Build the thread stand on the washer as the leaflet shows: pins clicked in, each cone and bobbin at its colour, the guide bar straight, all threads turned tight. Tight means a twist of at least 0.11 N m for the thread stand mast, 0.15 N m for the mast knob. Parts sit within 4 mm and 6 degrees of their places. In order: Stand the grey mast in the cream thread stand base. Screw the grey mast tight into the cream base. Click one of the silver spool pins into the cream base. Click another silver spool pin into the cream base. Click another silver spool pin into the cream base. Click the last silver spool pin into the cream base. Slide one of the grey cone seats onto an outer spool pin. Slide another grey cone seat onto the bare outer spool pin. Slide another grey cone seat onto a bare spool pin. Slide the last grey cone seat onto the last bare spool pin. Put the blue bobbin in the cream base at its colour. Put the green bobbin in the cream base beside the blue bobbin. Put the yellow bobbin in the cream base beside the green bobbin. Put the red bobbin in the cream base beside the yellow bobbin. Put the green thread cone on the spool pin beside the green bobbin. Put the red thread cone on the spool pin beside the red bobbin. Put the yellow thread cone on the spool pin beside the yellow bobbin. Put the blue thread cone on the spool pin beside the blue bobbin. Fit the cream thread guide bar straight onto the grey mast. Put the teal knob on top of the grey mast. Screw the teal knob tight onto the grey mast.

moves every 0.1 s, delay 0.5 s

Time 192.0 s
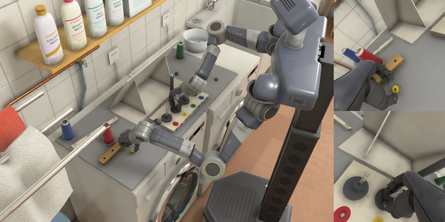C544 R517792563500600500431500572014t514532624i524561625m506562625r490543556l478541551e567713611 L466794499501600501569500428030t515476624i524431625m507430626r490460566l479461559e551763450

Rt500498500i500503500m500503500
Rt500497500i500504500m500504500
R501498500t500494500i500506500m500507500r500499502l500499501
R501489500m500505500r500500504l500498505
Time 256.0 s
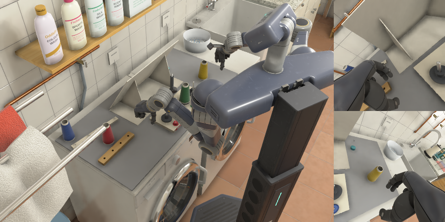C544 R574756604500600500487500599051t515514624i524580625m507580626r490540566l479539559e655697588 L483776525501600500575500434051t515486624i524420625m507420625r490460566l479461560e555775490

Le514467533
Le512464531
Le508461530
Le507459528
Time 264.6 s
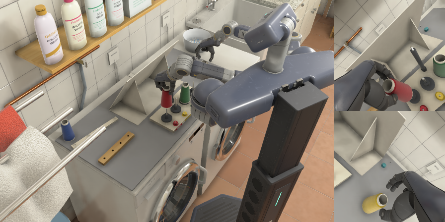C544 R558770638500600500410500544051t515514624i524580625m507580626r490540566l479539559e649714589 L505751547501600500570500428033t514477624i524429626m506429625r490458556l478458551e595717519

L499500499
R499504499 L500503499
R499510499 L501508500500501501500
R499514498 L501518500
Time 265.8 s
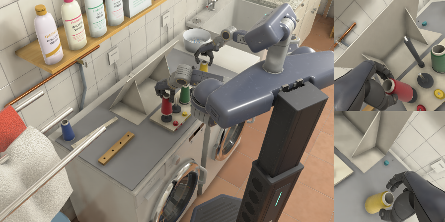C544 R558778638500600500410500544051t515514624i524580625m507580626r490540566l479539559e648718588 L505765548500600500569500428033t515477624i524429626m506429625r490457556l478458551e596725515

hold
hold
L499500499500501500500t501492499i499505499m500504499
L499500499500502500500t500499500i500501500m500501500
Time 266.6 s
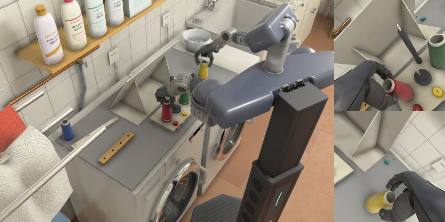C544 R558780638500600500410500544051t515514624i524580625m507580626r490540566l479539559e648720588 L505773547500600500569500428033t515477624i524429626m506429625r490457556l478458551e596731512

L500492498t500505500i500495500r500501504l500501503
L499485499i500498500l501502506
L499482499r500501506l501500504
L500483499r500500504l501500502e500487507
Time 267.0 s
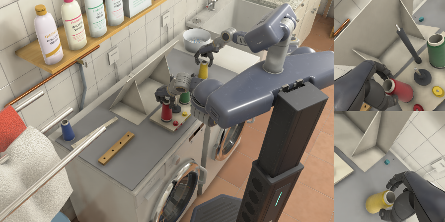C544 R558780638500600500410500544051t515514624i524580625m507580626r490540566l479539559e648720588 L505773548500600500567500426038t515480624i524426626m506427625r490457556l478458551e596731512

L500489498r500499503l500500502e499490505
Lr500500502
Ll500500502
L499500499
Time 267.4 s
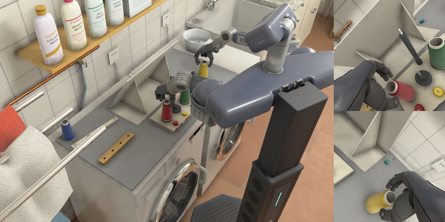C544 R558780638500600500410500544051t515514624i524580625m507580626r490540566l479539559e648720588 L505768548499600500567500426048t515485624i524421626m506422625r490458560l478460555e596730513

Lr500501501l501500501
L499499499500499500500
L497497498501498499500r500501501
L495495498502497499500l500501501e495503504
L491493498503494499500r500500501e494506505
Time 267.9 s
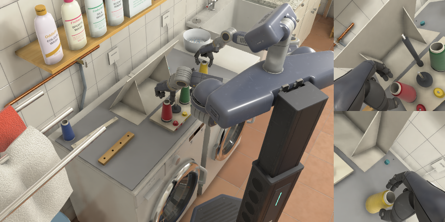C544 R558780638500600500410500544051t515514624i524580625m507580626r490540566l479539559e648720588 L505765547500600500567500426049t515485624i524422626m506422625r490459564l478460558e596726515

L488491497505492499500e493506506
L486489496506491499500e490505508
L484486495506489499500e487506509
L482484494508487498500e485508510
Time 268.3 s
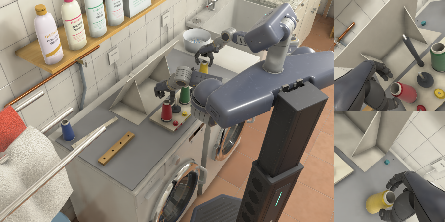C544 R558780638500600500410500544051t515514624i524580625m507580626r490540566l479539559e648720588 L505764547500600500569500427049t515485624i524422626m506422625r490460565l479460559e595726516

L480482493509486498500e482508511
L478479492510485498500e480509511
L477477490511483498500e478511511
L476476488513482498500e476512511
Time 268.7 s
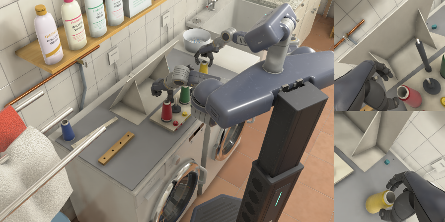C544 R558780638500600500410500544051t515514624i524580625m507580626r490540566l479539559e648720588 L500760547501600507576504435049t515485624i524422626m506422625r490460566l478461560e592728518

L476475486514481498500e474512510
L476473485515481498500e471512509
L477472483515480498500e469514508
L478471481516480498500e467515507
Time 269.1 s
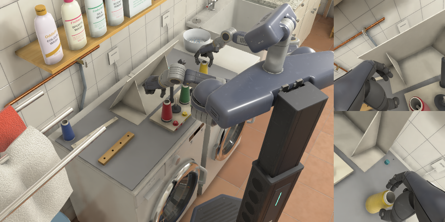C544 R558779638500600500410500544051t515514624i524580625m507580626r490540566l479539559e648720588 L491752545501598520588509454049t515485624i524422626m506422625r490460566l478461560e584732522

L479471479518480499500e465515504
L481471478519480499500e464516501
L484472477519480498500e462516499
L487474476519480498500e461516496
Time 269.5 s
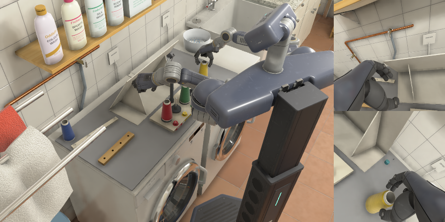C544 R558780638500600500410500544051t515514624i524580625m507580626r490540566l479539559e648720588 L481741541495591540598513484049t515485624i524422626m506422625r490460566l478461560e573737527

L489476476520481499500e461517492
L491477475520481499500e461517489
L493480475520482499500e461516485
L496484477520483499500e463517480
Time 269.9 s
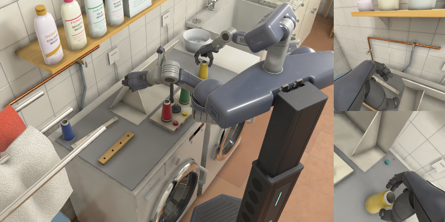C544 R558780638500600500410500544051t515514624i524580625m507580626r490540566l479539559e648720588 L471727533481578559598510518049t515485624i524422626m506422625r490460566l478461560e557743529

L498488481518485499500e464517477
L501492490512492500500e466517473
L504498511500504502500e471516470
L510507541480523506500e480515472
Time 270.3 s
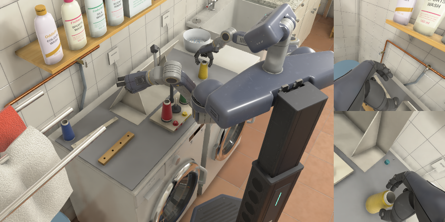C544 R558780638500600500410500544051t515514624i524580625m507580626r490540566l479539559e648720588 L465715523462559571588498548049t515485624i524422626m506422625r490460566l478461560e540750526

L518517563463539511500e491512479
L525522566459545515500e498509487
L529524560462546516500e502507493
L531525553466545517500e503505495
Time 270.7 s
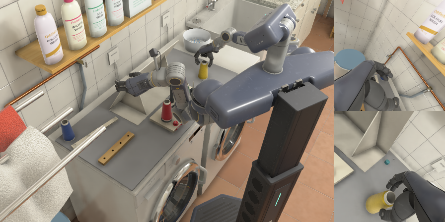C544 R558780638500600500410500544051t515514624i524580625m507580626r490540566l479539559e648720588 L464709516447541574576484563049t515485624i524422626m506422625r490460566l478461560e523758516

L533526547469545518500e504504496
L535527542472546519500e504504497
L537527538476546520500e504504497
L538526534480546520500e503503497
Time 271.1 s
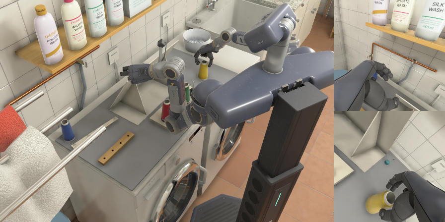C544 R557780638500600500410500544051t515514624i524580625m507580626r490540566l479539559e648720588 L472717539475569568597516519049t515485624i524422626m506422625r490460566l478461560e518763507

L538525531483547519500
L537523527486548519500
L533517524492547518500e491498497
L521503517499540514500e479493495
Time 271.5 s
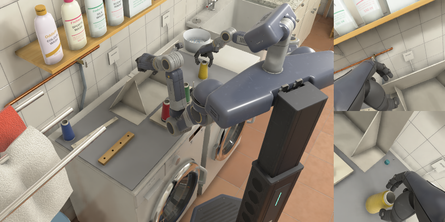C544 R558780638500600500410500544051t515514624i524580625m507580626r490540566l479539559e648720588 L486730560490592537576531443049t515485624i524422626m506422625r490460566l478461560e519765505

L502486506504524508500e467488492
L485475494507508502500e462485489
L477472486507498498500e461484485
L476474482505494497500e463483481
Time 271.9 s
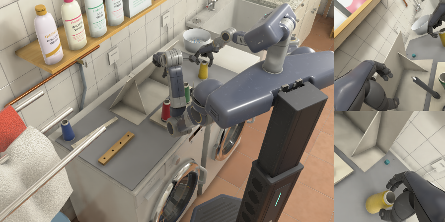C544 R558780638500600500410500544051t515514624i524580625m507580626r490540566l479539559e648720588 L503742573481596519510521403049t515485624i524422626m506422625r490460566l478461560e519765504

L477478480503493497500e466482478
L480482478502492496500e468483474
L481487476501492496500e471484471
L483491475500493497500e475484470
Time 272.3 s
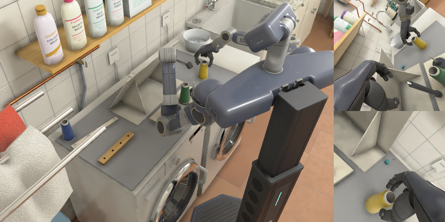C544 R558780638500600500410500544051t515514624i524580625m507580626r490540566l479539559e648720588 L505739577477593528470521407049t515485624i524422626m506422625r490460566l478461560e506761500

L485494475498493497500e478483468
L487497475497493496500e481482467
L488500474497492496500e484483467
L489503474496492495500e487484467
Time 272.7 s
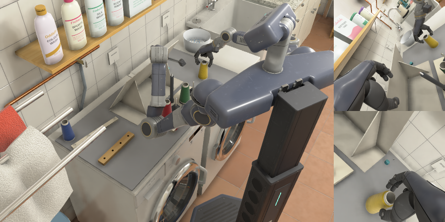C544 R558780638500600500410500544051t515514624i524580625m507580626r490540566l479539559e648720588 L495729569478593531482527406049t515485624i524422626m506422625r490460566l478461560e491754490

L491504475495493495500e490484468
L492505475495493495500e493484469
L494506475495492495500e495486470
L495507476495492495500e497486472
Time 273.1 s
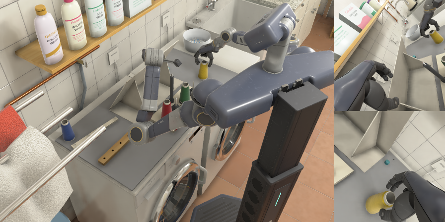C544 R557779638500600500410500544051t515514624i524580625m507580626r490540566l479539559e648719588 L488727558480594526494526404049t515485624i524422626m506422625r490460566l478461560e481746475

L496507478495493495500e499487473
L497507479495494495500e500487475
L497507480496494496500e502490477
L498507482496494496500e502491480
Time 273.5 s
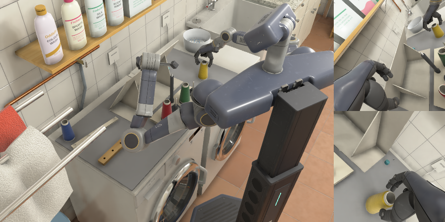C544 R557779638500600500410500544051t515514624i524580625m507580626r490540566l479539559e648720588 L483729546484597518507519402049t515485624i524422626m506422625r490460566l478461560e476740460

L499506483496494496500e502490483
L500505485497495496500e503491485
L500504487497496497500e502493487
L500503489498496497500e502494490
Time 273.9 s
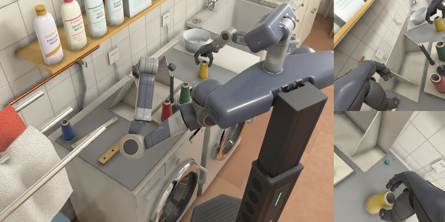C544 R557779638500600500410500544051t515514624i524580625m507580626r490540566l479539559e648720588 L481733536491599509519511403049t515485624i524422626m506422625r490460566l478461560e476734447

L501503492498497498500e501495493
L501502494499498499500e501496495
L501501496499498499500
L501500497
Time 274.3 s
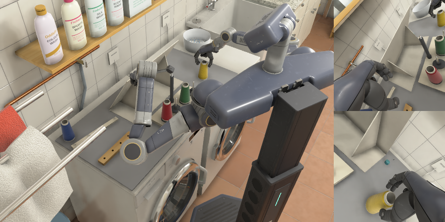C544 R557779638500600500410500544051t515514624i524580625m507580626r490540566l479539559e648720588 L481736528496600503529504404049t515485624i524422626m506422625r490460566l478461560e478730438

hold
hold
hold
hold
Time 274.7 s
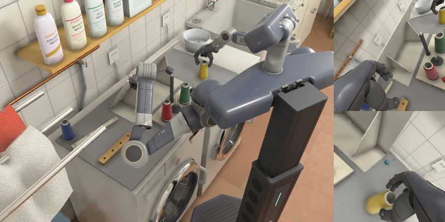C544 R557780638500600500410500544051t515514624i524580625m507580626r490540566l479539559e648720588 L481737525499600501533501406049t515485624i524422626m506422625r490460566l478461560e479728434

hold
L502499500
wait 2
Rt500501500i500499500m500499500 L499500500
R502501499t500509500i500491500m500490500 L488504500500495500500t500501500i500499500m500499500
R502502500t500512500i500488500m500488500 L475509499500488500500
Rt500511500i500489500m500493500 L463513499500483500500m500499500
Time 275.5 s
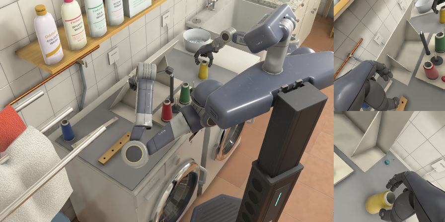C544 R557780638500600500410500544051t515514624i524580625m507580626r490540566l479539559e648720588 L481737524500600500534500406049t515485624i524422626m506422625r490460566l478461560e479728434

Rt501503499i500500499m500499499 L454515499500480500500e502504499
Rt501509498i499499499m500497498r500500497l500500498 L451517499500478500500e500502502
R501500499t501515496i499496498m499494497 L451517499500477501500e498502505
Rt501513497r500500497l501500497 L451517499500477501500e496502509
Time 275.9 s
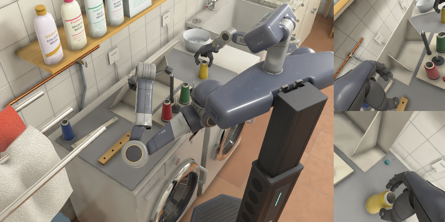C544 R558780638500600500410500544046t515516624i524577625m507577626r490540566l479539559e648720588 L478738524500600500537500407049t515485624i524421626m506421625r490460566l478461560e479728434

Rt501515497i499492499m500491498r500500497 L451517499500478501500e495501512
Rl501501498 L451517500500478501500e494502515
R501498499t500514497r500500497l500500498 L451516500500478501500e492500519
R500490497l500500498 L451516500500478501500e491498521
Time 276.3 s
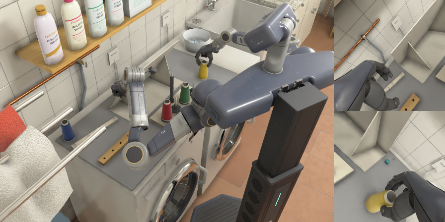C544 R558780638500600500410500544035t515521624i524572625m507572625r490540565l479539559e648720588 L459745524501600500562499422050t515486624i524421626m506421625r490460566l478461560e480730434

R498480494r500501497l500500498 L450516499500477501500e491497524
R493470484 L451516499501477502500e491496527
R488464472500501500500r500501498l500501498e502475503 L451516500500478502500e491494531
R484461464e499472503 L451516500500478501500e490491537
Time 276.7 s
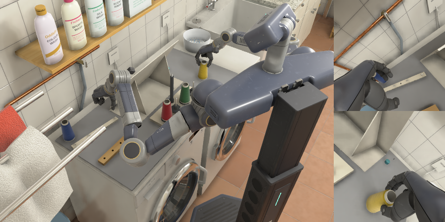C544 R558780638500600500410500544034t515522624i523571625m506571625r490540561l479540556e648720588 L437753524501600500585499448050t515486624i524421626m506420625r490460566l478461560e478731439

R481462460500502500500e495473503 L452515500500478501500e492489541
R480463458r500501499l500501499e492475502 L460512500500481502500
R479465457499502500500e486475502 L470509500500486501500
R479468455499503500500e482474501 L481505500501491501500
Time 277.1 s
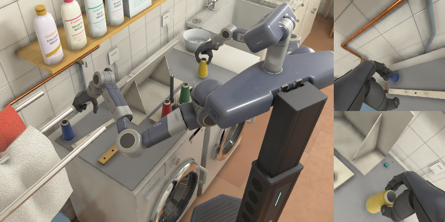C544 R556773635500600500410500544034t515522624i523571625m507571625r490541558l479540553e649715589 L414761524501600500598499479050t515486624i524421626m506420625r490460566l478461560e474729449

R478470454500503500500e479475500 L490502500501494502500
R477473452500504501500e474477499 L496499500
R476477451499504501500e470480498
R475485450499505500500e464482496
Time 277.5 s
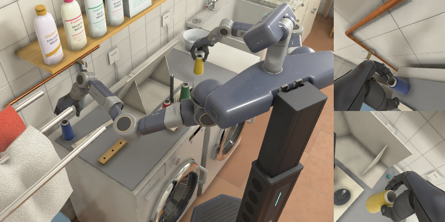C544 R547756618500600501411500546034t515522624i523571625m507571625r490542557l478541552e648703590 L394768524501600500599499511050t515486624i524421626m506420625r490460566l478461560e470725465

R474493450500506500500e458486494 L502499500500500500500
R475505453500507500500e456493493
R477515458499507500500e457500492
R481520467499506500500
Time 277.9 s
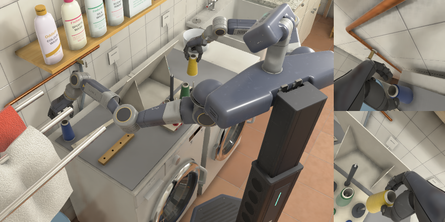C544 R537743597500600501414499551033t515522624i523571625m507571625r490542556l478542551e639691589 L387770524500600500598500521050t515486624i524421626m506420625r490460566l478461560e470723473

R487520477500505500500
R492516486500504500500
R496511492
R499507495500501501500
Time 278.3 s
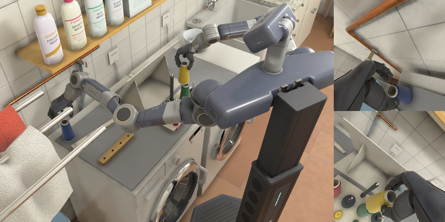C544 R525740576500600500419499558033t515522624i523571625m507571625r490542556l478542551e622685587 L387770524500600500598500521050t515486624i524421626m506420625r490460566l478461560e470723473

R500503497
R501501498
L501499499
hold
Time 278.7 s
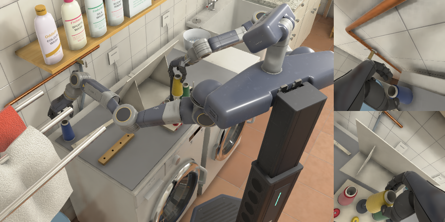C544 R518749565500600500424500564033t515522624i523571625m507571625r490542556l478542551e609688584 L387770524500600500598500521050t515486624i524421626m506420625r490460566l478461560e470723473

hold
hold
hold
hold
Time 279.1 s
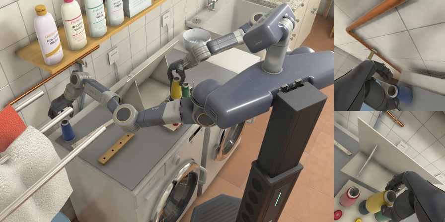C544 R517751563499600500424500565034t515522624i523571625m507571625r490542556l478542551e607689584 L387770524500600500598500521050t515486624i524421626m506420625r490460566l478461560e470723473

R503499501 L503498499
hold
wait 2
R501503498500501499500 L504498497500498500500
R500509498 L507499494500497500500
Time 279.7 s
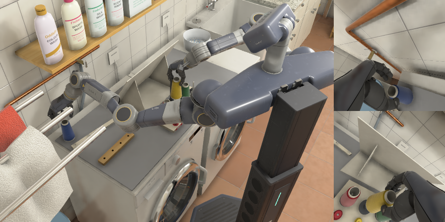C544 R517751563499600500424500565034t515522624i523571625m507571625r490542556l478542551e607689584 L387770524500600500598500521050t515486624i524421626m506420625r490460566l478461560e470723473

R500519498e494507499 L506504495499498500500
R501528499e495512500 L503510498
R501532500e494518500 L502514500
R502531500e495518500 L502516500
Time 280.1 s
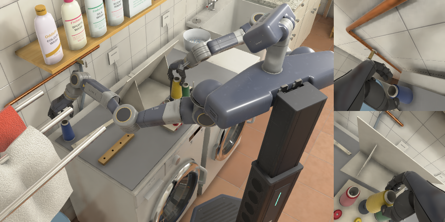C544 R517751564500600500424500565034t515522624i523571625m507571625r490542556l478542551e608689584 L388770524500600500598500521050t515486624i524421626m506420625r490460566l478461560e470723473

R502523500e495512499 L502514499
R502514500 L502510499
R502509499 L502505499
R502508499
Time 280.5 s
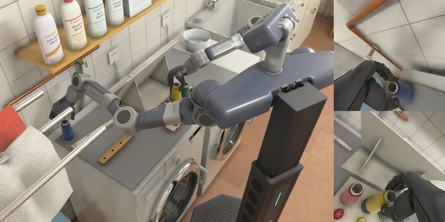C544 R517761563500600500425501566033t515522624i523571625m507571625r490542556l478542551e605693584 L389774522500600499597500524050t515486624i524421626m506420625r490460566l478461560e470724471

R501504500
R501501500
hold
hold
